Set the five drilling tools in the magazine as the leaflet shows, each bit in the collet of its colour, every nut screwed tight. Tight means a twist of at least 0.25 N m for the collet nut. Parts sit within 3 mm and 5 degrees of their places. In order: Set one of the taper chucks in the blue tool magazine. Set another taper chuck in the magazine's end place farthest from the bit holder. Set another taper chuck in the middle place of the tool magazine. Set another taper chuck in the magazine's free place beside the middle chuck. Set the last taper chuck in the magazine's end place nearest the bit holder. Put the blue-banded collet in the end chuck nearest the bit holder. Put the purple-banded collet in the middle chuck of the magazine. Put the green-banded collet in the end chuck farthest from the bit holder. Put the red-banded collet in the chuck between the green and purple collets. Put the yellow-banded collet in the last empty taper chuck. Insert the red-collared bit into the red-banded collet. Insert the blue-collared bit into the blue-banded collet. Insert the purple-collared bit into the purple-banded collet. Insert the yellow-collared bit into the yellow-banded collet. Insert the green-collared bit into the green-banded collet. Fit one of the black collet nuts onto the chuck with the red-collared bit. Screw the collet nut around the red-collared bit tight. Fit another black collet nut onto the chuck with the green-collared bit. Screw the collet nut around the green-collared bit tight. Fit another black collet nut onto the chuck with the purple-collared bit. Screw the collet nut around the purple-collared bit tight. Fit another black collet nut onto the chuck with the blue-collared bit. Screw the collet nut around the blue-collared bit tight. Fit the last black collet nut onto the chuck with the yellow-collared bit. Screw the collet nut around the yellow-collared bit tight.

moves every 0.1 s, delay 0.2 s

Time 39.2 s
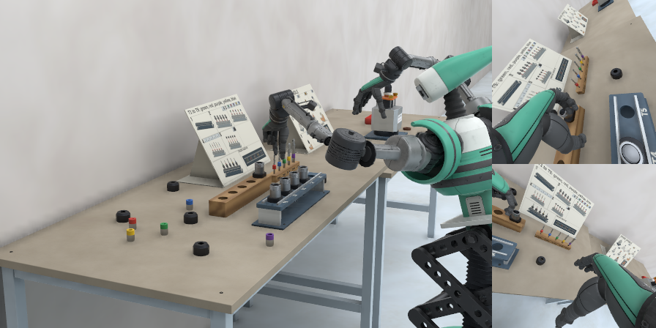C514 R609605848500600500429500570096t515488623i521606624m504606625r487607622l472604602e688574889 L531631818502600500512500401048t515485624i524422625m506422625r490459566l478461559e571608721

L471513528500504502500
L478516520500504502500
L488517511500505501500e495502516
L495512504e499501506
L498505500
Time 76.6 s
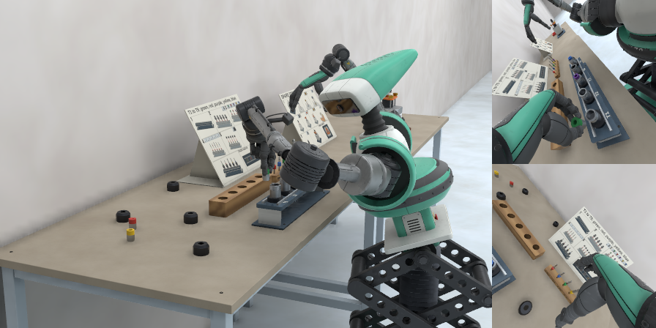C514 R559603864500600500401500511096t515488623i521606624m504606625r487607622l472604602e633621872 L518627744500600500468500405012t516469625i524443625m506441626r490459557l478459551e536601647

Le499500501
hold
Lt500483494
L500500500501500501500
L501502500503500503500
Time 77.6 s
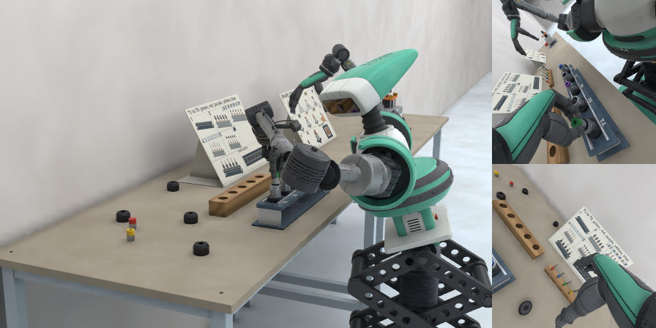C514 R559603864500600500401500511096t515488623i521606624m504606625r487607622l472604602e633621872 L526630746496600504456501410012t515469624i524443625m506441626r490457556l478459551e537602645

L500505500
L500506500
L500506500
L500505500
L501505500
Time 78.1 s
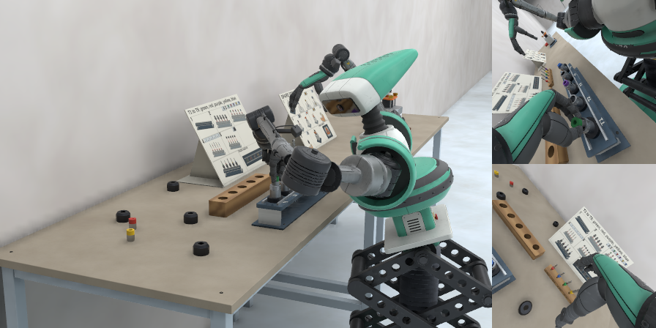C514 R559603864500600500401500511096t515488623i521606624m504606625r487607622l472604602e633621872 L526634746495600505456502410012t515469624i524443625m506441626r490457556l478459551e537603645

L501505500
L500503499
L500499499
hold
hold
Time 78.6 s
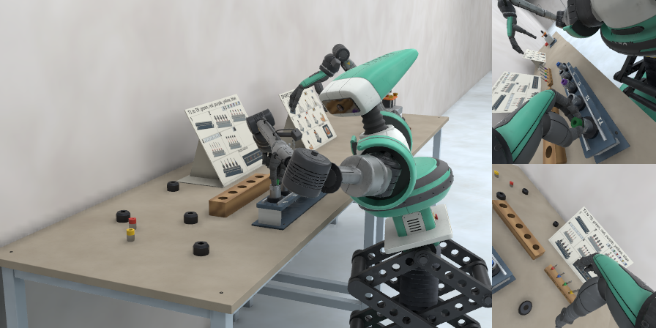C514 R559603864500600500401500511096t515488623i521606624m504606625r487607622l472604602e633621872 L526636746495600505456502410012t515469624i523444625m506441626r490457556l478459551e537604644

hold
hold
hold
L500500500t500489498i499504499m500505498
Lt500498500i500501500m500501500
L500500500500499500500t500501500i500499500m500499500
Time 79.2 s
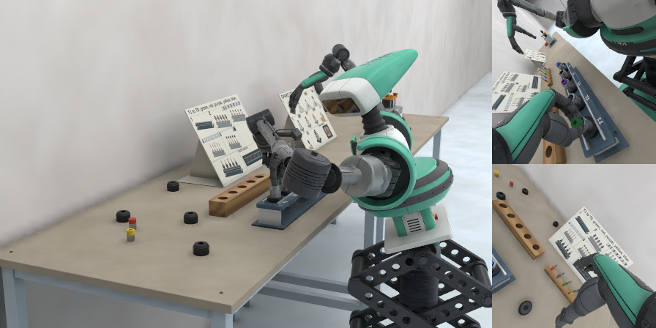C514 R559603864500600500401500511096t515488623i521606624m504606625r487607622l472604602e633621872 L526636746495600505456502410012t515469624i524443625m506441626r490457556l478459551e537604644

L500499500t500501500i500498500m500499500
L500493500500500500500t500501500i500497500m500498500
L498486499500500500500t500502500i500497500m500497500
L486484498500493500500t500506499i500491500m500491499r500501502l500501502
L472486496500486500500t500509499i500487500m500489499r500503504l501503503
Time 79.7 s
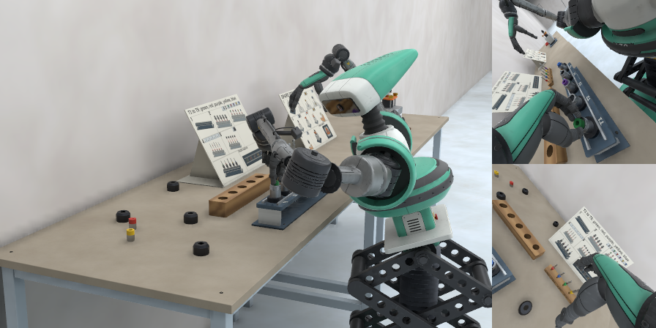C514 R559603864500600500401500511096t515488623i521606624m504606625r487607622l472604602e633621872 L525634746495600505456502410017t515472625i524441626m506439626r490457556l478459551e537604644

L460495494499482499500t500506500r500502506l501502505
L454505493499481499500t500502500r500501503e500498502
L451511493499481499500r500500502l500500503e498499502
L451511493499481500500r500500502e496500504
L451512492499482500500m501500500l500500502e495502505
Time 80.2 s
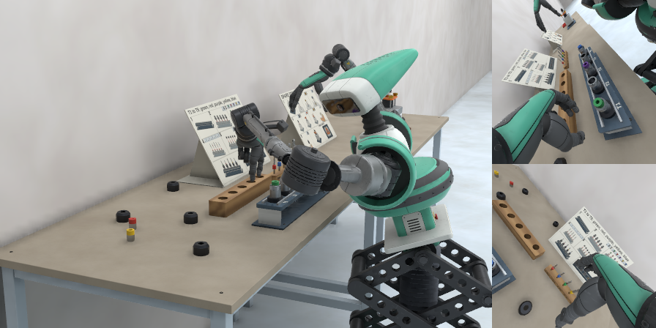C514 R559603864500600500401500511096t515488623i521606624m504606625r487607622l472604602e633621872 L507631744495600503482502402037t515479624i524428626m506427625r490459561l479461556e537603645

L451511492500482500500r500500502e493501508
L451511493500481500500r500500502l501500502e493500508
L451511493500481501500r500500502e492499510
L451511493499481501500r500500502l500500501
L451510493499481500500
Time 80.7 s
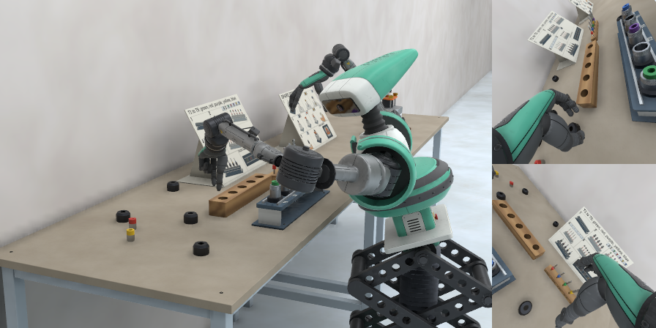C514 R559603864500600500401500511096t515488623i521606624m504606625r487607622l472604602e633621872 L481637740497600501517501401037t515479624i524427626m507427625r490460564l479461559e534603649

L451511492500481500500
L451511492500481500500e489499518
L451511493500481500500e488497522
L451510493500481501500
L451511493500481501500
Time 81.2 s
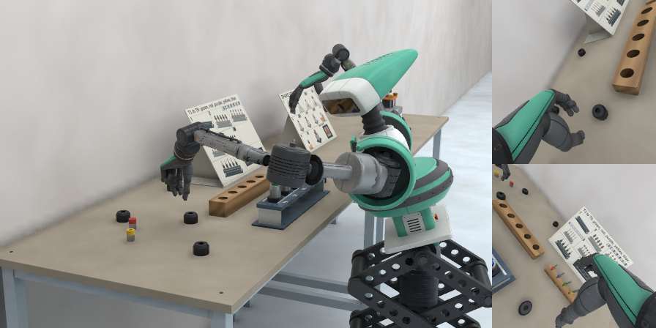C514 R559603864500600500401500511096t515488623i521606624m504606625r487607622l472604602e633621872 L457642737498600499547500412037t515479624i524427626m507427625r490460566l478461560e528603657

L451511493500482500500
L453511493500482500500
L457511494500481501500
L469512496500481501500
L481513497500482501500
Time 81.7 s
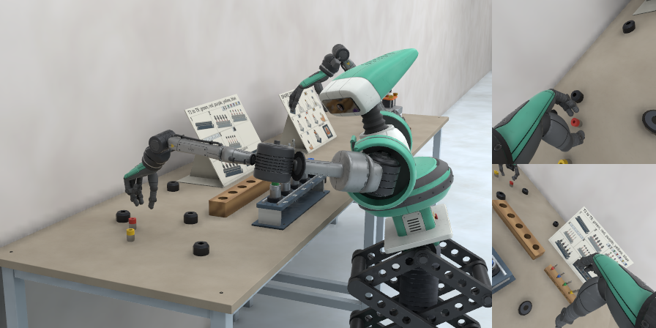C514 R559603864500600500401500511096t515488623i521606624m504606625r487607622l472604602e634621872 L429648734500600500576500435037t515479624i524427626m507427625r490460566l478461560e520605674

L491508499500489501500
hold
hold
hold
L501509500t500495500i500506500m500505500e500499498
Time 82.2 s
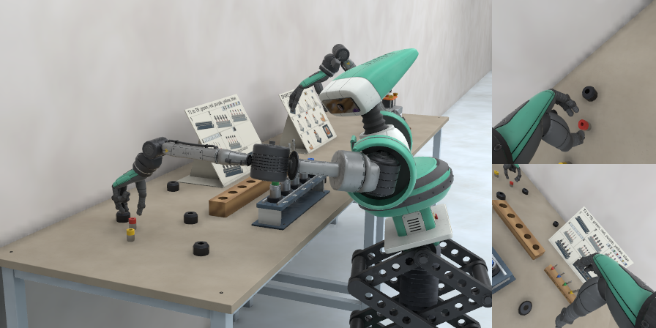C514 R559603864500600500401500511096t515488623i521606624m504606625r487607622l472604602e634621872 L421652733500600500588500452037t515479624i524427626m507427625r490460566l478461560e517608683

L501517499499500500500
L501517499i500506500m500505500
L500511500t500496500i500506500m500505500
L501506500i500506500m500505500
Lt500496500i500506500m500505500
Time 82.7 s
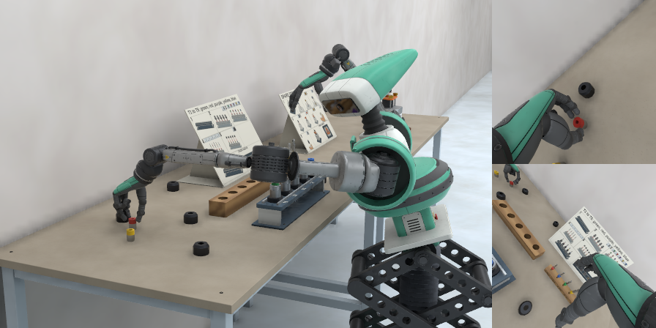C514 R559603864500600500401500511096t515488623i521606624m504606625r487607622l472604602e633621872 L421658733500600499588499452026t515474624i524434626m507433625r490460566l478461560e517608682

Lt500496500i500506500m500505500
Lt500496500i500506500m500505500
Lt500501500i500501500m500506500
Lt501495499i499503499m499502499
L500499500t501488496i499505497m499504497r500500497l501499498
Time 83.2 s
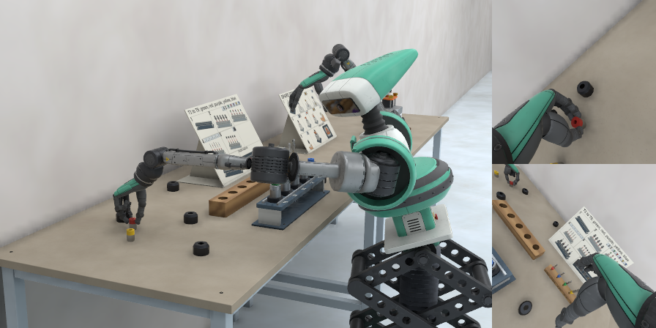C514 R559603864500600500401500511096t515488623i521606624m504606625r487607622l472604602e633621872 L422659733500600499588500452015t515471625i524441626m507439626r490460566l478461560e517609682

L500496500
L503491501500501500500t501489497i499505498r500500497l501499497
L516486505500507500500t501490497i498507498m500505498r500500497
L531484509501515500500m500506498l500500498
L542483512501519500500t501489497r500500497l500500498
